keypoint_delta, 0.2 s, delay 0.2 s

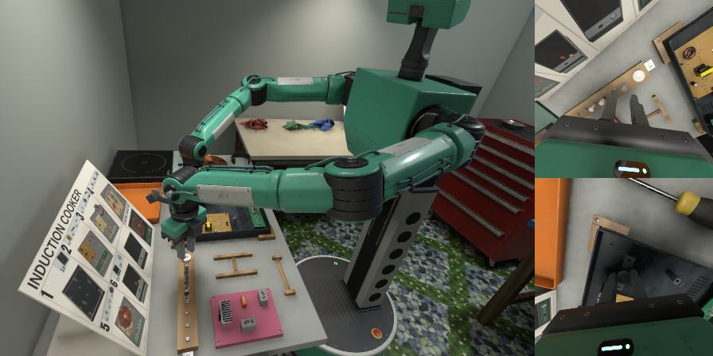R -197 619 848, 1 100 -1, 72 0 70, 24. L -149 566 543, 0 100 0, 51 0 86, 24. Base. Camera 661, 6 50 86, 99 -12 0

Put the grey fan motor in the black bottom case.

R502515501517500516482500482 L500500500 B500500500
